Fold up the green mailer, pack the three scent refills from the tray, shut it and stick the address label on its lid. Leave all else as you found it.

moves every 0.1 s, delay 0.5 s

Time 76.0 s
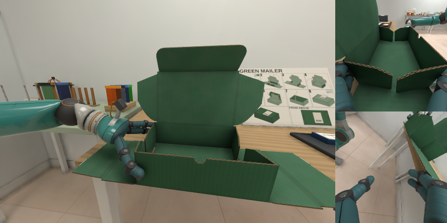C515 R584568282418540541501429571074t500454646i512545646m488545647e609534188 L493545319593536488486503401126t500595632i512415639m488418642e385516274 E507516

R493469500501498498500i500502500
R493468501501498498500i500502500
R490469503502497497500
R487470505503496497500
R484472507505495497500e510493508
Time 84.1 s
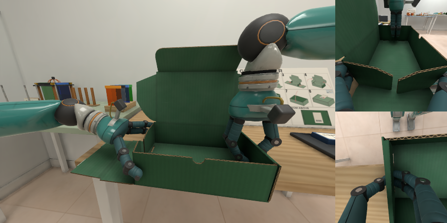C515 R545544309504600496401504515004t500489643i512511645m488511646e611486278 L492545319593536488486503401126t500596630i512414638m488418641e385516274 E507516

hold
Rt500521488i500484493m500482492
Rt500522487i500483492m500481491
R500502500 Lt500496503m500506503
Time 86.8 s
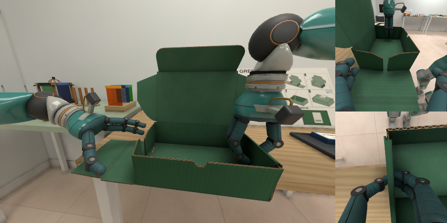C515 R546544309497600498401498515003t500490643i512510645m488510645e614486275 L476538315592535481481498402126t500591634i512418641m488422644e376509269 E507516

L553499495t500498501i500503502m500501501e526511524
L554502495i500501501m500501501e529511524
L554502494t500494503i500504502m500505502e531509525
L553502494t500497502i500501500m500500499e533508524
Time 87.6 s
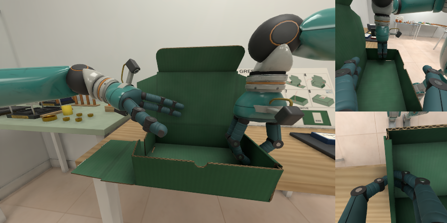C515 R546544309498600498401498515003t500490643i512510644m488510645e614486275 L506522310591531471472493404126t500579643i512424646m488425646e389508285 E507516

L541519496e535510508
L524514498e521508503
Le506503501
hold
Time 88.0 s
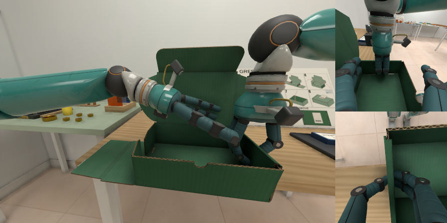C515 R546544309498600498401498515003t500490643i512510644m488510645e614486275 L529523306591531471472493404126t500576645i512426646m488425646e405511295 E507516

L499501502
hold
L500504501
L500506501
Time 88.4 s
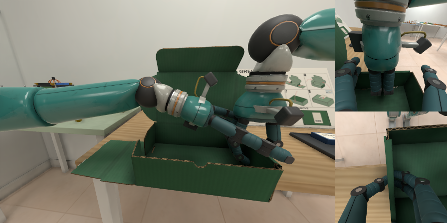C515 R546544309497600498401498515003t500490643i512510644m488510645e614486275 L544529304591531471472493404126t500576645i512425646m488425646e419515299 E507516

L500508501
L500510502
L499512502
L499514502
L499516501
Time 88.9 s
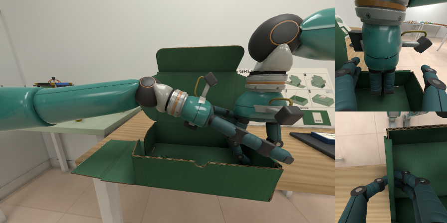C515 R546544309497600498401498515003t500490643i512510644m488510645e614486275 L543529304591531472472493404126t500576645i512425646m488425646e419515299 E507516

L499517501
R500512500 L499518502m500499501
L499519502
L499520502
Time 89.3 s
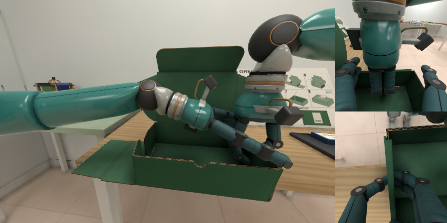C515 R546544309498600498401498515003t500490643i512510644m488510645e614487275 L544530304591530472472496404126t500576645i512425646m488425646e419517298 E507516

R500512500 L498521502
L498521502
L498521502
Lm500501500
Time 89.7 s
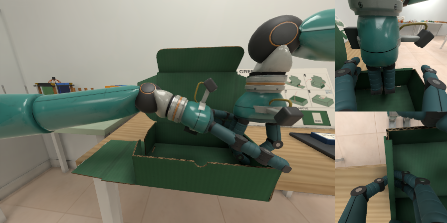C515 R546544309498600498401498515003t500490642i512510645m488510645e614487276 L544531304592530473472500404126t500576645i512425646m488425646e419518298 E507516

hold
hold
R500513500
R500514500 L497522503
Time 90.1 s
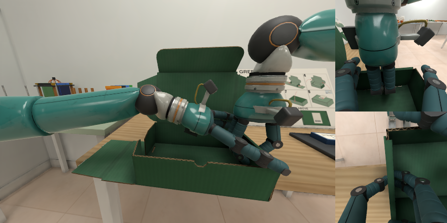C515 R546545309498600498401498515003t500490642i512510645m488510645e614487276 L544532304592529474472502404126t500576645i512425646m488424646e420519297 E507516

R500515500 Lm500502500
R500516500
hold
R501516500 L497522503m500502501
L497523503
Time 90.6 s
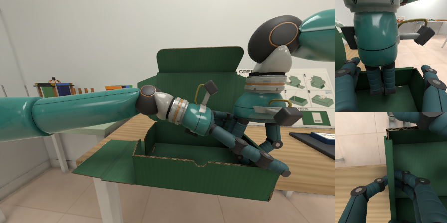C515 R546545309498600499401498515003t500490642i512510645m488510645e614487276 L544532304592529474472503404126t500576645i512425646m488424646e420519297 E507516

R501516500
Lm500503502
hold
hold
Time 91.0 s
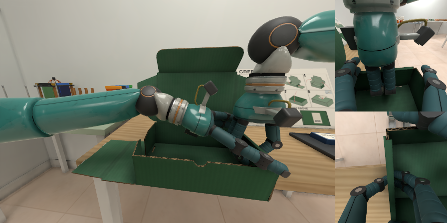C515 R546545310498600499401498515003t500490642i512510644m488510645e614487276 L544532304592529474472504404126t500576645i512425646m488424645e420519297 E507516

L497520503m500504502
R501516500 L497515503
L497511503
R501516500 L497508502
L497507502
L498507502
L498506502m500504502
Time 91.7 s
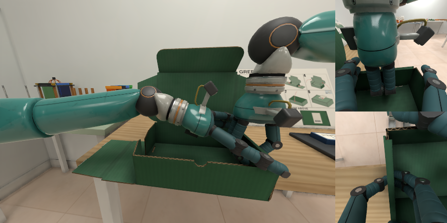C515 R546545310497600499401498515003t500490642i512510644m488510645e614487276 L544532304592529474472504404126t500576645i512425646m488424646e420519297 E507516

L498505502
R501516500 L498505502m500504501
L498505501
L499504501
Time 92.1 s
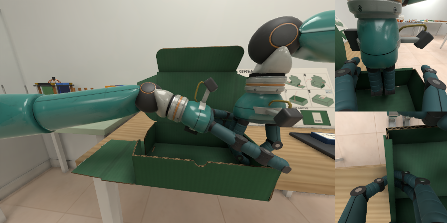C515 R546545309497600499401498515003t500490642i512510644m488510645e614487275 L544531304591530473472500404126t500576645i512425646m488424646e420518298 E507516

hold
R501516500 L498504501
hold
hold
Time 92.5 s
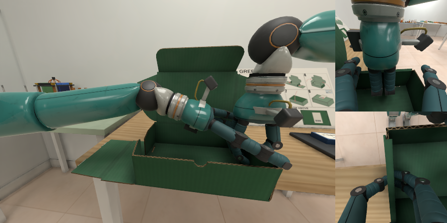C515 R546545309497600498401498515003t500490642i512510644m488510645e614487275 L544530304591530472472497404126t500576645i512425646m488425646e420517298 E507516

hold
R501516500 L499506501
L499509501
L498512501
L498514501
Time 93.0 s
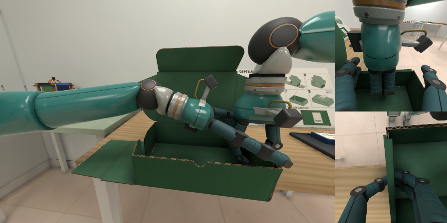C515 R546545309497600498401498515003t500490642i512510644m488510645e614487275 L544530304591531472472495404126t500576645i512425646m488425646e420517298 E507516

R501517500 L498516502
L498518502
L498520501
L498521501
L498521502
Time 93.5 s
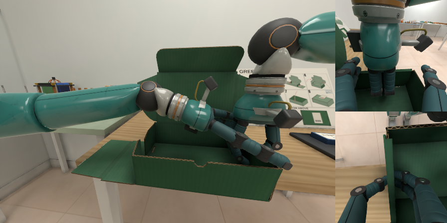C515 R546545309497600499401498515003t500490642i512510644m488510645e614487275 L544531304591530472472497404126t500576645i512425646m488425646e420518298 E507516

L497521502
L497522502m500503502
hold
L497522503
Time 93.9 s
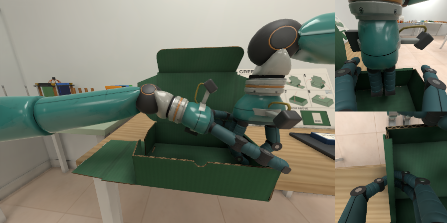C515 R546546310497600499401498515003t500490642i512510644m488510645e614487275 L544532305592529473472501404126t500576645i512425646m488425646e420519297 E507516

L497523503m500504502
hold
R501516500
hold
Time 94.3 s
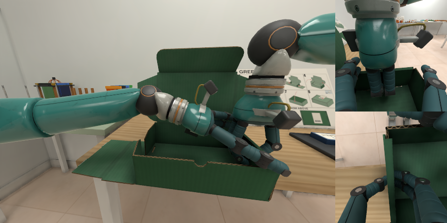C515 R546546310497600499401498515003t500490642i512510644m488510645e614487276 L544532304592529474472503404126t500576645i512425646m488424646e420520297 E507516

hold
L486514506
L473505509487499506500
R501516500 L459495510484499507500
L451481509484498507500m500501500
L448477507489499505500m500498499
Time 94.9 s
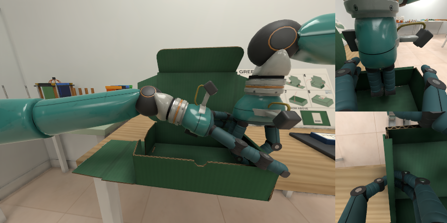C515 R546546310497600499401498515003t500490642i512510644m488510645e614487276 L544532305592529474472504404126t500576645i512425646m488425646e420520297 E507516

R500514499 L446487507493500503500e460482485
R500515499 L444494508496500502500m500497499
R500516499 L443498508
R500517499 L443501507
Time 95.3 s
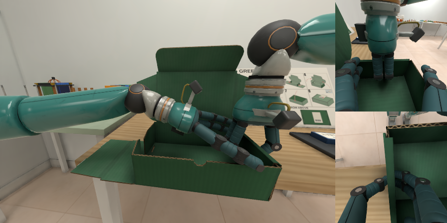C515 R546546309497600498401498515003t500490642i512510644m488510645e614488275 L534531306591531471472494404126t500576645i512425646m488428647e412518295 E507516

L443502507
L445508505500498500500
L447517502501495501500e470488468
L452529498502492503500
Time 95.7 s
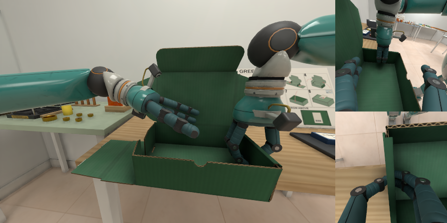C515 R546547309497600498401498515003t500490642i512510644m488510645e614488275 L510524310589533469474482405126t500576645i512425646m488426647e394509289 E507516

L461535495503491504500
L478524496502494502500
L493510500
hold
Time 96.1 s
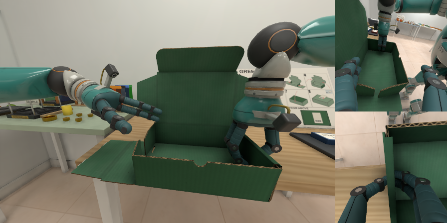C515 R546547309497600498401498515003t500490642i512510644m488510645e614488275 L485525312590533471476482405126t500576645i512425646m488425646e380505277 E507516

R500516499 L501501502500500501500
hold
L500501501
hold
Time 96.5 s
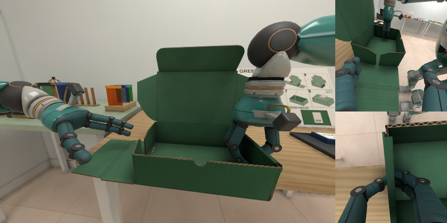C515 R546547309497600499401498515003t500490642i512510644m488510645e614488275 L469536311591537482487485402126t500576645i512425646m488425646e370502264 E507516

R500516499
hold
hold
Li500501500m500501500
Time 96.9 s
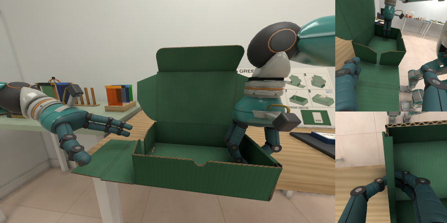C515 R546547309497600499401498515003t500490642i512510644m488510645e614488275 L469536311591538483487486402126t500576645i512425646m488425646e370501263 E507516

Lt500499500
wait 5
R500509499t500512495i500491497m500490496 Lt500491500i500509500m500509500
R500505499t500500499i500499500m500499500 Lt500488500i500513500m500512500
R500505499t500499500i500501500m500501500 Lt500489500i500512500m500512500
Rt500498500i500503500m500503500 Lt500492500i500512500m500511500
R500504503500500496500t500498500i500504500m500504500 Lt500493500i500512500m500511500
R499503506501499493500t500491501i500509501m500510501 Lt500494500i500505500m500510500
R499502508501499492500t500478502i500518502m500519501 Lt500494500i500505500m500504500
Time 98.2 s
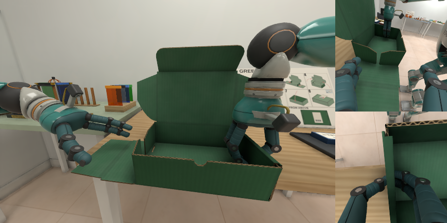C515 R546547309497600498401498515003t500490643i512510644m488510645e614488275 L469536311591538483487485402126t500573646i512428646m488428647e370501263 E507516

R499502508501500492500t500479502i500520502m500520501 Lt500495500i500501500m500499500
R499503508501500492500i500515501 Lt500501500i500505500m500503500
R499503507501500492500i500509500m500509500 Lt500501500i500502500m500502500
R499504505i500508500m500507500 Li500501500m500500499
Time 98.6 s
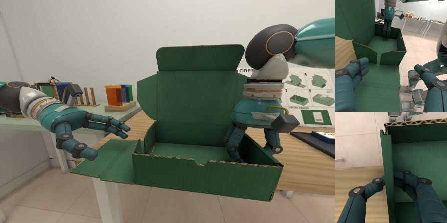C515 R546548309500600498401500515009t500487643i512513645m488513645e612488276 L469536311591538483487485402098t500559646i512445647m488444647e370501263 E507516

R500504503500500498500t500499500i500509501m500507501 Lt500494500i500504500m500503500
Ri500510501m500508501 Lt500496500i500499500m500501500
Ri500510502m500508502 Lt500495500i500502500m500504500
Ri500510502m500508502 Lt500499499i500498500m500499500
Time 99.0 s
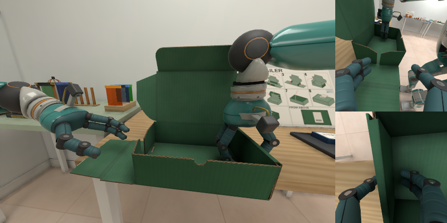C515 R546548313512599499402512515047t500466645i512529646m488530646e607488281 L469536311591538483487486402089t500554646i512449647m488448647e370501263 E507516

Rm500508502 Lm500499500
L500501500t500501500
Ri500508501
L500500500
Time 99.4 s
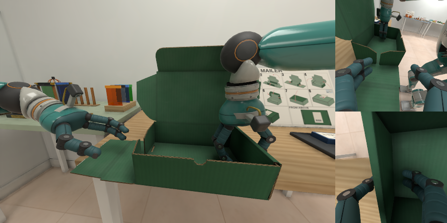C515 R545548314516599500402516514052t500464645i512533645m488533645e604488283 L469536311591538483487485402083t500552646i512452646m488451647e370501263 E507516

Ri500507502 L500500500
hold
Rm500505501
R500508499
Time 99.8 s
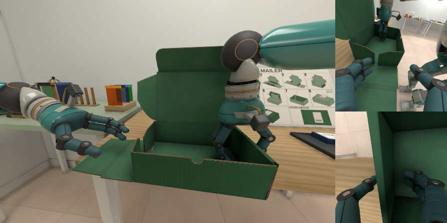C515 R545548314515599500402515514056t500464645i512536646m488536647e604487283 L469536311591538483487485402083t500551645i512450647m488451647e370501263 E507516

R500511499i500506501
R501512499
R501513499m500505501
Ri500508502m500506501
R502513499
hold
Ri500510503
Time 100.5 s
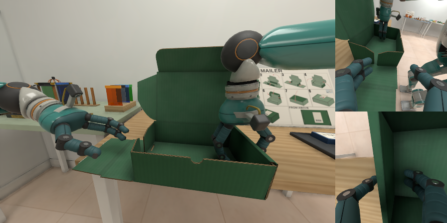C515 R545548315515599500402514514055t500464645i512536646m488536647e605488283 L469536310591538483487485402084t500551646i512450647m488451647e370501263 E507516

Rm500508502
hold
Ri500511503
Rm500509502 L504504507
R503514498i500512503 L510510517501500499500
Rm500509502 L515515524502501498500
Ri500512503 L516516527502501498500
Rm500510502 L521513520
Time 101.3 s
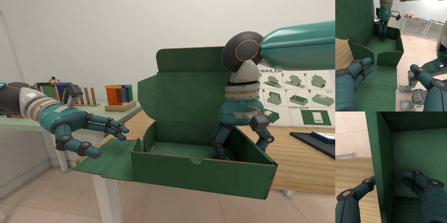C515 R545548315513599500402513514054t500464645i512534646m488535646e605488282 L469536310591538483487485402084t500551646i512450647m488451647e370501263 E507516

R502514499i500513503 L530507507
L536503498t500508500i500492500m500492500e513506513
L537501496t500513500i500487500m500486500e513504513
Ri500514502m500510501 L531500497t500515499i500486500m500488500
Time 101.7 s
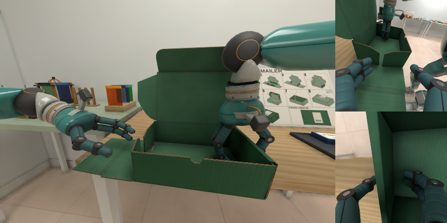C515 R545548315513599500402513514054t500464645i512535646m488535646e605488282 L472540316592536483486487402084t500551646i512450647m488451647e375507268 E507516

L520500498t500512499i500488500
Rm500511501 L510501499t500509499i500491499
Ri500514502 L507500501t500506499
L506500501t500503499
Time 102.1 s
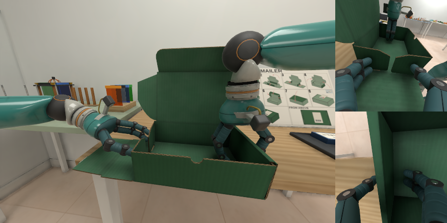C515 R545548315513599500402513514054t500464645i512535646m488535647e605488282 L484544320592536482486488402086t500552646i512449647m488449647e382513275 E507516

Ri500515502 L504501500500500500500t500503498
L497501501t500494500i500505499m500505500
Rm500511501 L488500503t500489500i500510499
Ri500515502 L477499505t500494501
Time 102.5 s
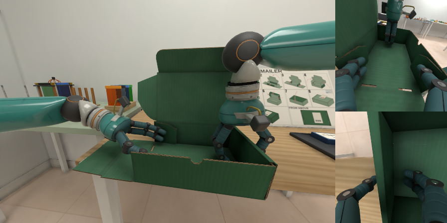C515 R545548315513599500402513514054t500464645i512535646m488535647e605488282 L494544318592536483486488402113t500566646i512435647m488437647e386515278 E507516

L470498506t500498500m500505500
L463496505501500500500i500501500
L455492503504500500500t500499500e478483483
Ri500515502 L452493498509501501500t500497500
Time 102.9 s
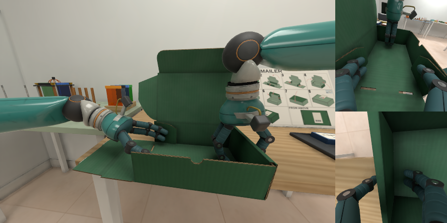C515 R545548315513599500402513514055t500464645i512535646m488536647e605488282 L494543318592536483486489402111t500565645i512436647m488438647e387515278 E507516

L453496490515501501500t500494501i500505501m500505501
L456500484520501502500t500486501i500513501m500512501
Ri500516502 L459502481523500502500t500494500i500505500m500504500
Rm500511501 L461503479524500502500i500504499m500503499
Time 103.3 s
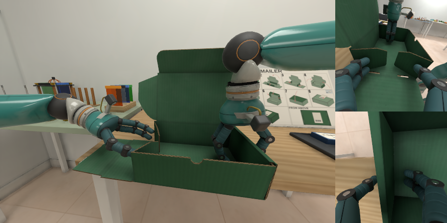C515 R545548315513599500402513514055t500464645i512536646m488536646e605488282 L482542320592536483486489402097t500559646i512445646m488444647e381512273 E507516

L461503479524501502500t500502499m500502499
L461505479523501502500t500500499i500501500e489492450
L462508479523501501500t500497499e495501449
L467519482520501501500t500491500i500507500m500507500e501511455
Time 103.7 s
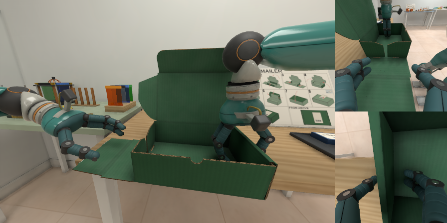C515 R545548315513599500402513514055t500464645i512536646m488536646e605488282 L461540316591540491486510402085t500552646i512450647m488450647e369503260 E507516

L477535488515500501500t500498500i500501500m500500501
L489547494509500501500i500499500m500499500
L501551499
L515545502
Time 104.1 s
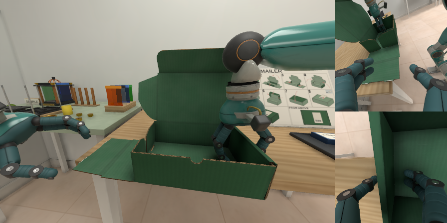C515 R545548315513599500402513514055t500464645i512536646m488536646e605488282 L444541307590543507485545412079t500550646i512454646m488454646e361498238 E507516

L530534504
L530521504e508514511
L516509503
hold
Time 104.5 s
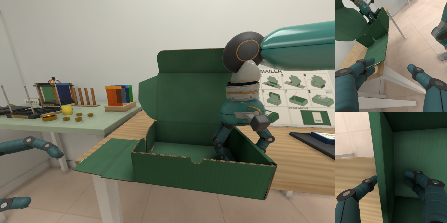C515 R545548315513599500402513514055t500464645i512536646m488536646e605488282 L433554302590541517484564425072t500545645i512456646m488456647e364507224 E507516

hold
Ri500516503
hold
Rm500510502
